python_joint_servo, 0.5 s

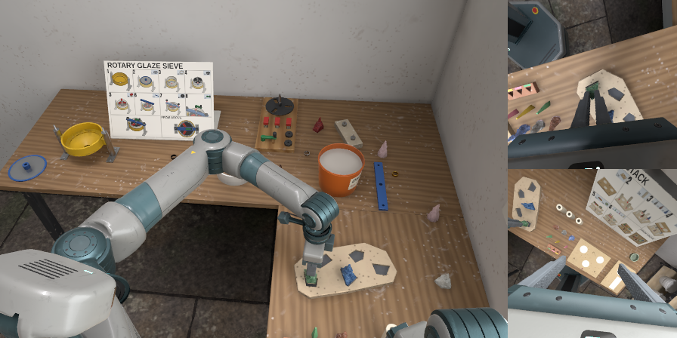R joints 125 47 -91 111 -59 104 -108, 484 -245 398, 0 0 -100, -8 -100 0, 128. L joints 81 38 -84 107 83 -93 -148, 579 173 83, 0 0 -100, 61 79 0, 12. Torso joints 668. Base. Camera 230 -306 1096, 26 64 -72, 91 -41 -3
right.servo_j([2.175, 0.824, -1.585, 1.938, -1.026, 1.816, -1.879])
right.gripper.move(0.128)
left.servo_j([1.421, 0.658, -1.471, 1.876, 1.454, -1.615, -2.584])
left.gripper.move(0.012)
torso.move(0.668)
base.move(0.000, 0.000, 0.000)

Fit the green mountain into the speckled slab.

left.servo_j([1.404, 0.656, -1.478, 1.870, 1.437, -1.602, -2.588])
left.gripper.move(0.009)
